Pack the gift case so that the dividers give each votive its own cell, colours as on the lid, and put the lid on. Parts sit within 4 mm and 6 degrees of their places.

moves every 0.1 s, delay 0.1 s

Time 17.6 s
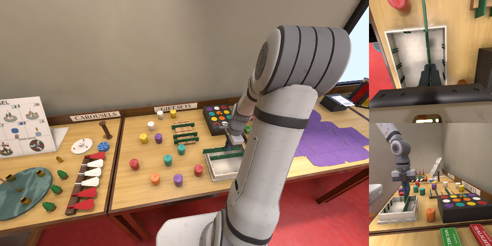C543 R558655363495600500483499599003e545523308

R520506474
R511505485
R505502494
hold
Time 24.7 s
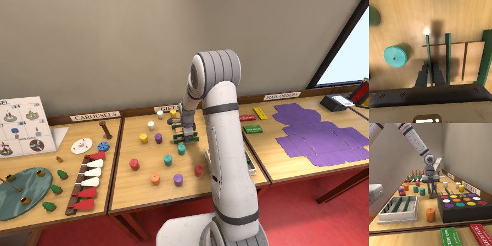C543 R504669394500600500482500598005e519540335

hold
hold
R500499500
R500492500
R501485499500501500500
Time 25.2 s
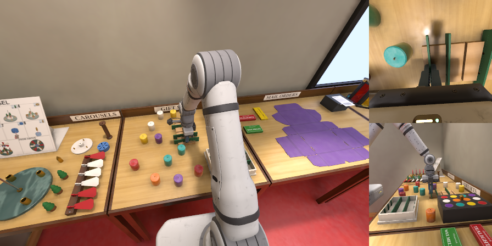C543 R504668394500600500482500598003e519540334

R504479497500504500500
R508478493500509500500
R516478486501518501500
R525480479501527501500
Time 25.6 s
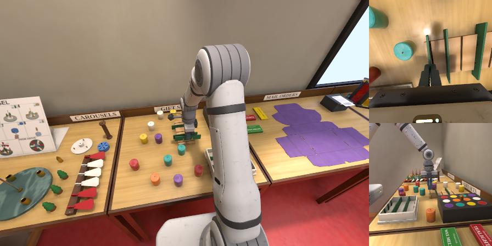C543 R508659391499600501497499600003e522534327

R532484474501535501500
R535490471501539501500
R537495469501541501500
R538497469501541501500
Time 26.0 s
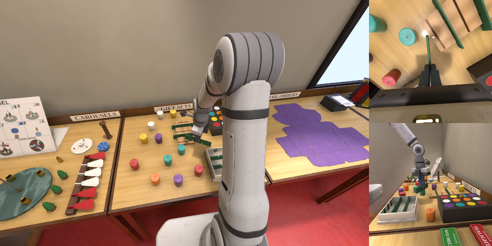C543 R521655380498600503543498590003e528527318

R537499469501541501500
R537499470501541501500
R535500472501539501500
R531502475500534501500
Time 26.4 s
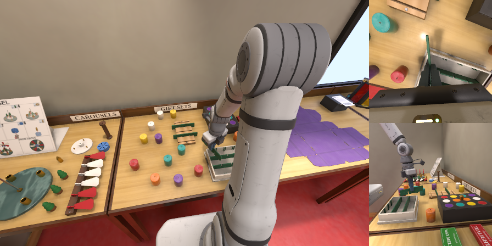C543 R537654368498600507587498549003e535522308

R523505481500525501500
R515505487500517501500
R507503494500509500500
R502501498
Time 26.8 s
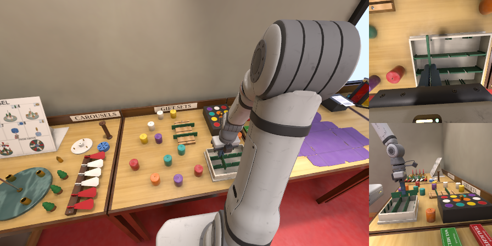C543 R546656360499600508599500516003e539521304

hold
R500500500
hold
R501501498
R501502496501499500500
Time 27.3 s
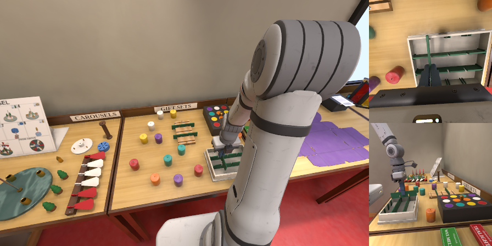C543 R546656360499600507599500516003e539521304

R501503496
R500503497
R500505498
R500505499
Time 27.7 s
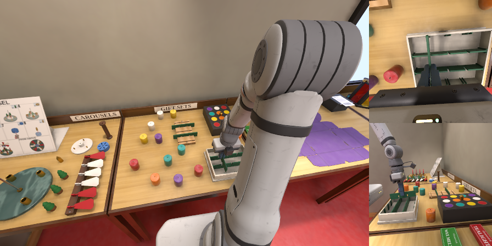C543 R546658358499600508599500517003e539521304

R500505500
R500505500
R501504499499500500500
R501503499
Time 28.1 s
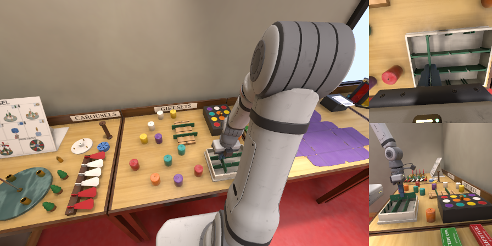C543 R546660358499600508599500517003e540522306

R501502499497500499500
R501503500496499499500
R500503501496499499500
R500504501497500499500
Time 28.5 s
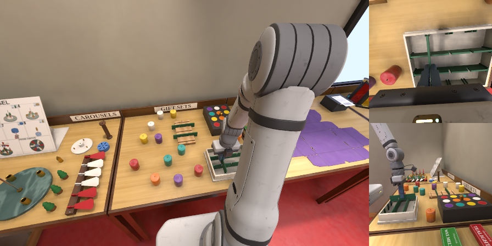C543 R546661358499600503599500517003e540523309

R500505501498500499500
R500505500
R500505500
R500505500
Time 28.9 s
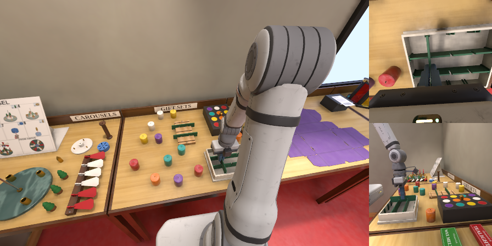C543 R546663358500600501599500517003e540524312

R500506500
R500506500
R500505500
R500505500
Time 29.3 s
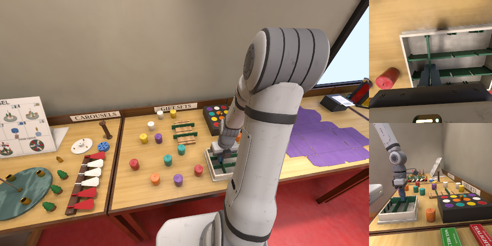C543 R546665358500600501599500517003e540525314

R500505500
R500505500
R500503500
hold
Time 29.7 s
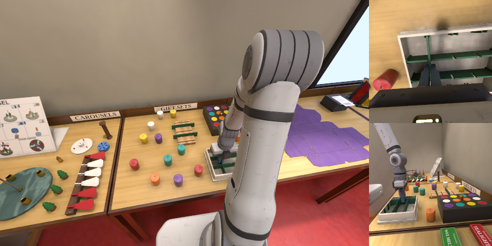C543 R546668358500600501599500517003e540526316

hold
R501500500500500500521
hold
hold
hold
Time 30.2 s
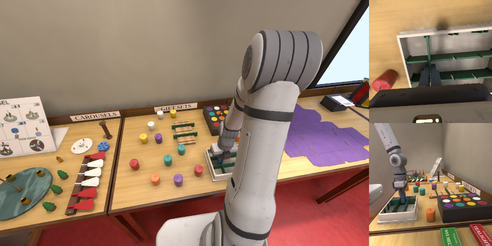C543 R546668358500600501599500517008e541526316

hold
hold
R499499500
R499493500
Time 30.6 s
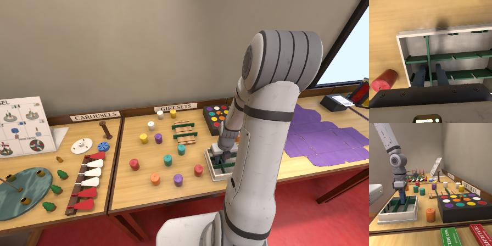C543 R546668358500600501599500517024e541526316

R499486501500501500500
R494481506500506500500
R488481513500513500500
R479486523500522500500
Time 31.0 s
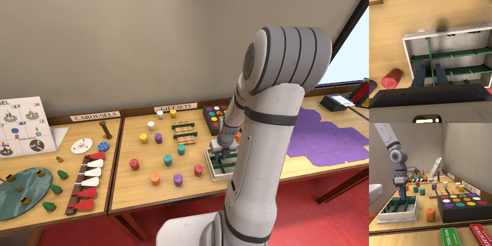C543 R544662360500600501599500511024e539524312

R472493530500529500500
R466498536500535500500
R463499538500538500500
R463500539500539501500
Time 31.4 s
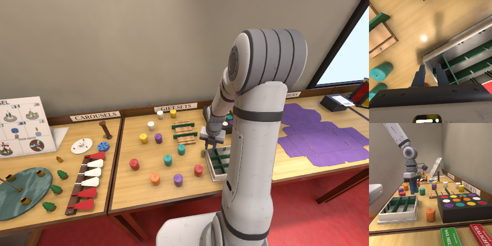C543 R532659373501600500594499466024e534526316

R463501539500539501500
R463502539500539500500
R463502539500539500500
R465502536501537500500
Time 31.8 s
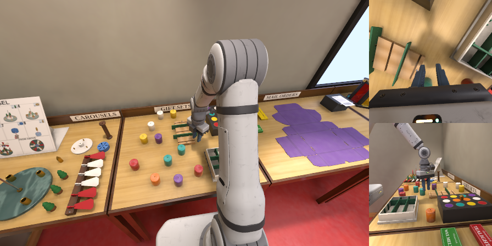C543 R514659392501600500555499416024e525534329

R469503532501533500500
R477503524500524500500
R485503516500516501500
R493501508501509501500
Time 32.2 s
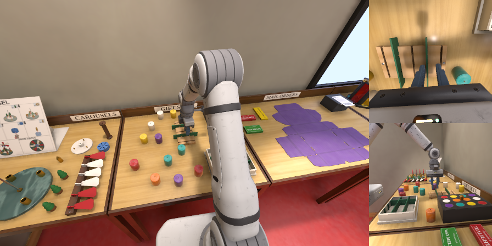C543 R504661403500600499520499402024e519540335

hold
hold
hold
R500506500
